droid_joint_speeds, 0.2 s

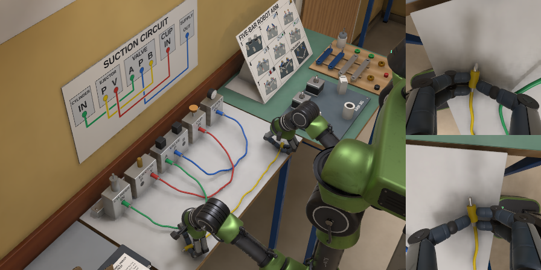R joints 7 -10 128 5 -78 162, 445 -273 -2, 2 -12 -99, -99 -17 0, 7, tips 0 -13 126, 12 12 130, -12 11 128. L joints 7 -7 126 12 -80 152, 465 262 -2, 5 12 -99, 94 -35 1, 7, tips 0 13 126, 12 -12 130, -12 -11 128. Torso joints 522. Base. Camera -97 996 1384, 41 -59 -70, -82 -57 0

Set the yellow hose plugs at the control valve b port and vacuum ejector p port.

[-0.01, 0.04, 0.05, -0.01, -0.09, 0.02, 1.00, 0.000, 0.047, -0.035, 0.000, -0.039, -0.022, 0.000, -0.032, -0.019, 0.00, 0.04, 0.03, 0.00, -0.08, 0.00, 1.00, 0.000, -0.047, -0.036, 0.000, 0.037, -0.023, 0.000, 0.037, -0.021, 0.000, 0.000, 0.000, 0.00]
